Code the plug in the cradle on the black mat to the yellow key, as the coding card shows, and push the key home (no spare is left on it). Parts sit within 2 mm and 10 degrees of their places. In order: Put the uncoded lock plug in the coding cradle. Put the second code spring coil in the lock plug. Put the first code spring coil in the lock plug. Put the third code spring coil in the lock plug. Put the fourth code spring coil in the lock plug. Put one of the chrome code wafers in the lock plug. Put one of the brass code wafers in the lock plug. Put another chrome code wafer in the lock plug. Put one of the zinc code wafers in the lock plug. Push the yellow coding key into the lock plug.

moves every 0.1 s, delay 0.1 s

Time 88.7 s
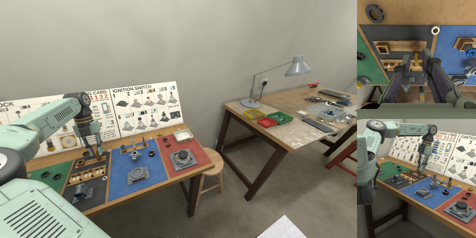C534 R399615347511595471593500537024e414554276

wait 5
R500500499
hold
hold
hold
R501500500500500500476
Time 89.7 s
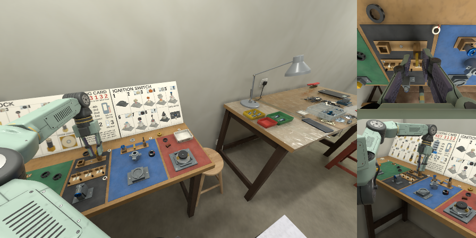C534 R399615346511595471593500537024e414553276

hold
hold
hold
hold
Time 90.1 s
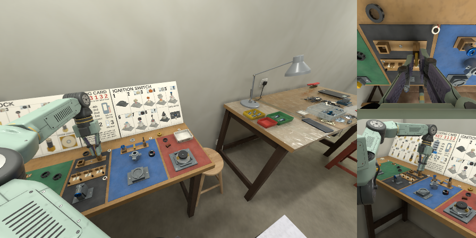C534 R399615346511595471593500537007e414553276

hold
hold
hold
hold
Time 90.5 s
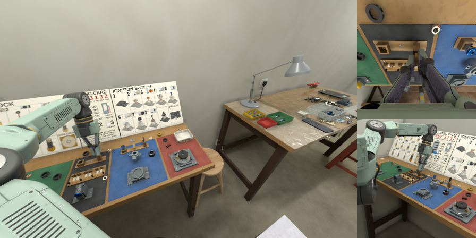C534 R399615346511595471593500537005e414553276

hold
R500491500
R499482500
R500479500
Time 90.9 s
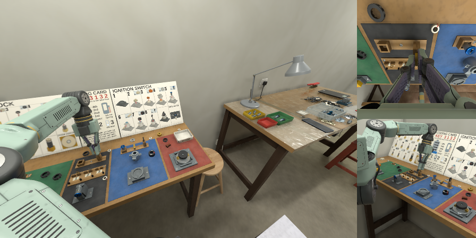C534 R399612346511595471593500537005e414553276

R500481500
R500485500
R500490500
hold
